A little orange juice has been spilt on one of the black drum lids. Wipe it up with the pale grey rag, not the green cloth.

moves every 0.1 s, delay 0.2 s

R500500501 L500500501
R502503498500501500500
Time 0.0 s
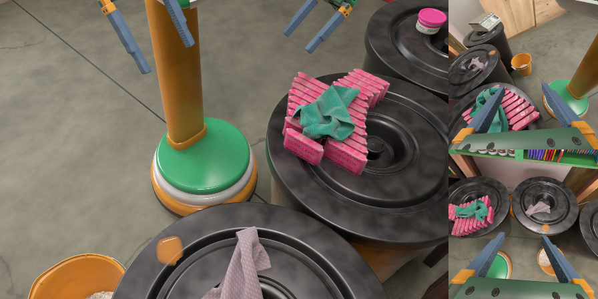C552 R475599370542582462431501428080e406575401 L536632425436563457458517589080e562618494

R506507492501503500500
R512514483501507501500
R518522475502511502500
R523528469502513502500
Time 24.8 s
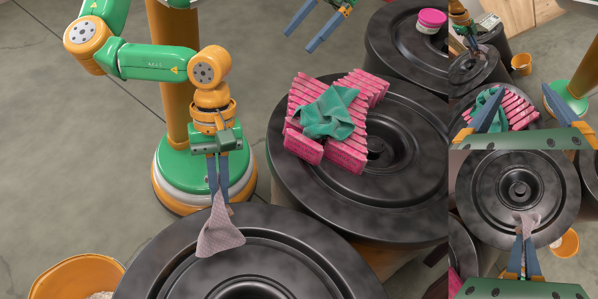C552 R494646332505593463401500486005e445597375 L536632425436563457458517589080e562618494

hold
hold
hold
hold
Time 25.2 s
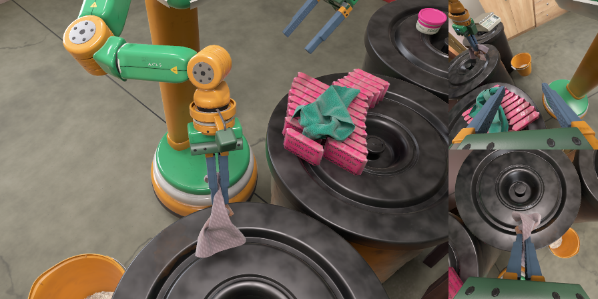C552 R494646332505593463401500486005e445597375 L536632425436563457458517589080e562618494

hold
hold
hold
hold
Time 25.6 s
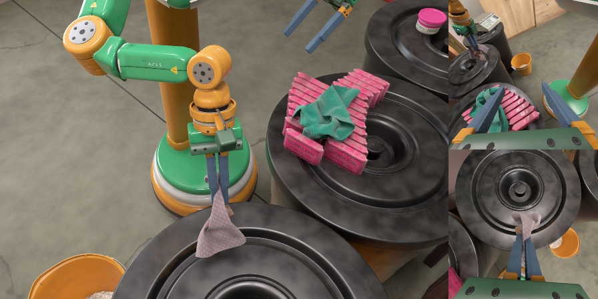C552 R494646332505593463401500486005e445597375 L536632425436563457458517589080e562618494

R505501495499497500500
R512503486499493500500
R521505476498488500500
R528507469498485499500
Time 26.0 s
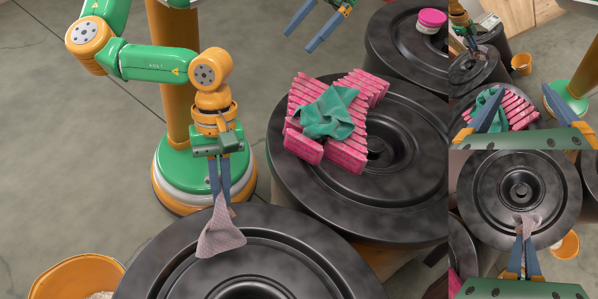C552 R497647329507593463402500481005e447597374 L536632425436563457458517589080e562618494

R529512468497484499500
R525517472497485499500
R515524484497489499500
R506529495497494499500
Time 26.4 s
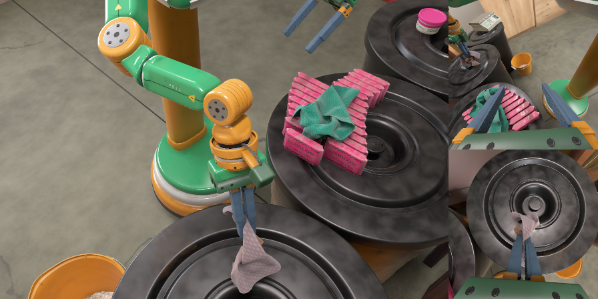C552 R508652316516592464408500460005e462597374 L536632425436564457458517589080e562618494

R500530502
R498528505
R497524505500500500500
R497519505
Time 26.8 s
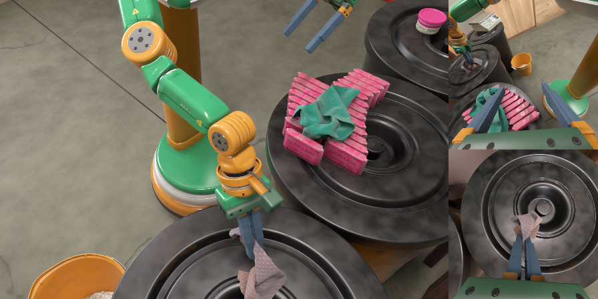C552 R510664315518591463410500456005e466601377 L536632425436563457458517589080e562618494

R498511504
hold
hold
hold
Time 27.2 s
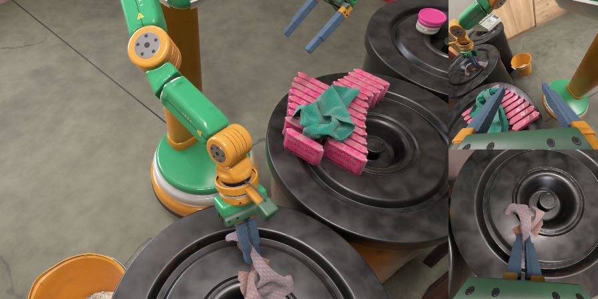C552 R509670316518591463410500456005e468603378 L536632425436563457458517589080e562618494

hold
hold
R498498502
hold
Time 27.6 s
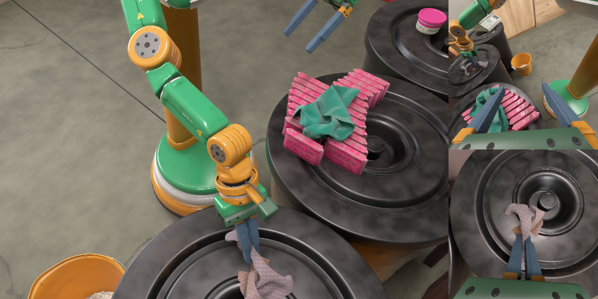C552 R509670316518591463410500456005e468603378 L536632425436563457458517589080e562618494

hold
hold
R500499502500500500527
hold
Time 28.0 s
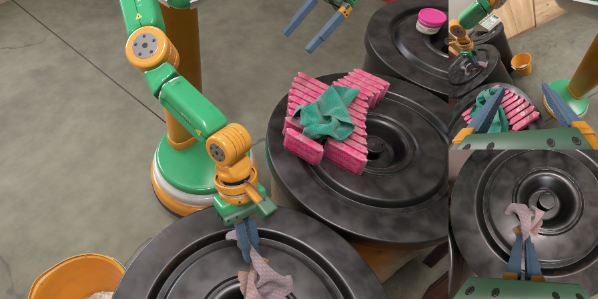C552 R509670317518591463410500456005e467603378 L536632425436563457458517589080e562618494

R499499501
R499499501
R499499501500500500524
hold
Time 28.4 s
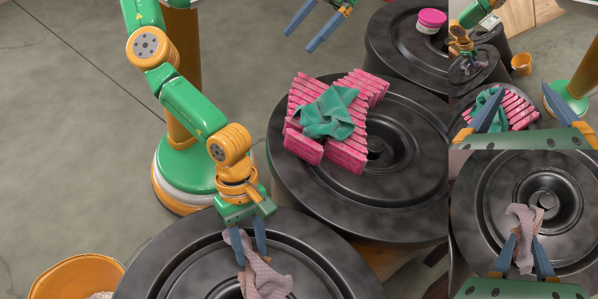C552 R509670317518591463410500456032e467603378 L536632425436563457458517589080e562618494

R499498502
hold
R499498501500500500505
R499493502
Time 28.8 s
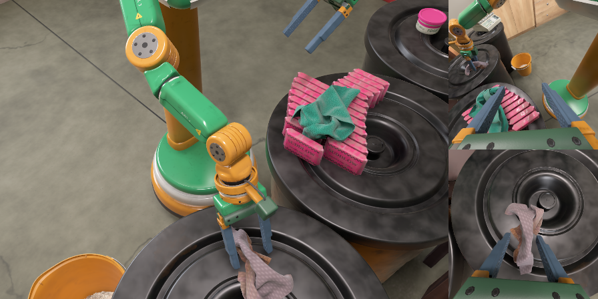C552 R509669317518591463410500456056e466603378 L536632425436563457458517589080e562618494

R498486504500500500510
R497476507
R496468509500500500506
R495462509
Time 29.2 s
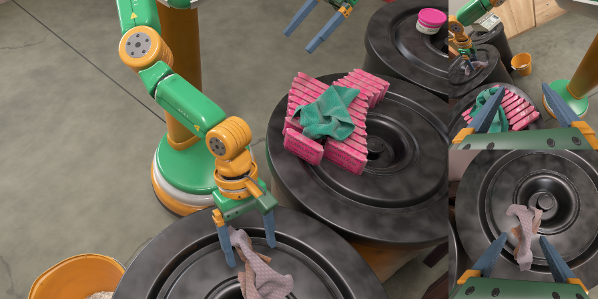C552 R508664318518591463410500456071e462602376 L536632425435563457458517589080e562618494

R495459509
R496457510e486483495
R496458510500500500503e489482495
R496466507
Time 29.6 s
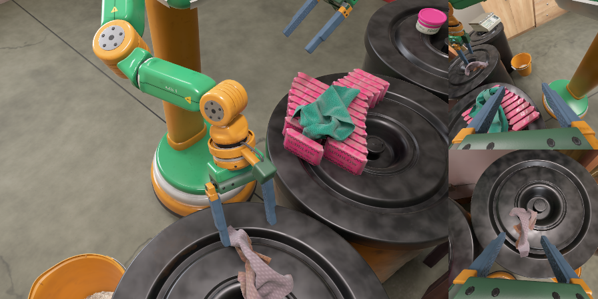C552 R507647321518591463411500455077e454596374 L536632425435563457458517589080e562618494

R497477505
R499488503
hold
hold
